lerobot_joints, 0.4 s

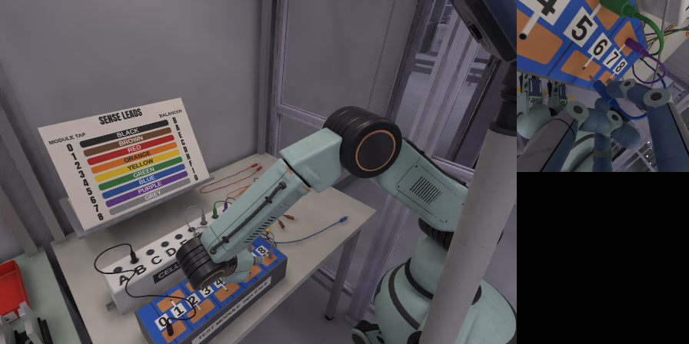R joints -61 42 87 -36 83 152, 314 338 146, 22 -65 -73, 21 -70 68, 20, tips 0 28 100, 13 6 145, -11 5 145. Torso joints 279. Base. Camera -48 664 742, 60 -59 -54, -68 -73 3
{"j1.pos": -60.9, "j2.pos": 42.3, "j3.pos": 86.8, "j4.pos": -36.3, "j5.pos": 83.3, "j6.pos": 152.0, "grip.pos": 14, "thumb_x.pos": 0.0, "thumb_y.pos": 27.6, "thumb_z.pos": 100.4, "index_x.pos": 12.8, "index_y.pos": 6.0, "index_z.pos": 145.0, "middle_x.pos": -10.8, "middle_y.pos": 5.3, "middle_z.pos": 144.7, "t1.pos": 278.9, "forward.pos": 0.0, "left.pos": 0.0, "turn_left.pos": 0.0}

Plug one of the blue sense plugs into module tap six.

{"j1.pos": -60.9, "j2.pos": 43.0, "j3.pos": 86.7, "j4.pos": -36.2, "j5.pos": 82.8, "j6.pos": 152.3, "grip.pos": 3, "thumb_x.pos": 0.0, "thumb_y.pos": 27.6, "thumb_z.pos": 100.5, "index_x.pos": 3.3, "index_y.pos": 5.5, "index_z.pos": 141.0, "middle_x.pos": -1.1, "middle_y.pos": 4.9, "middle_z.pos": 140.0, "t1.pos": 278.9, "forward.pos": 0.0, "left.pos": -0.1, "turn_left.pos": 0.0}
